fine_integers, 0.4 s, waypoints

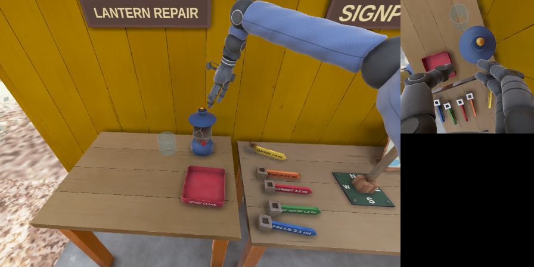R 909 0 386, 8 25 -96, 92 -38 -3, 48, tips 0 -40 177, 15 31 178, -15 31 178. Camera 144 2 802, 77 7 -63, 8 -100 0
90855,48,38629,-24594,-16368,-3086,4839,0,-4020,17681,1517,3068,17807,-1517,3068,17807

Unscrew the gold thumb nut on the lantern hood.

95088,3406,37629,-26585,-15867,-844,3860,0,-3159,17683,1517,2805,17809,-1517,2805,17809
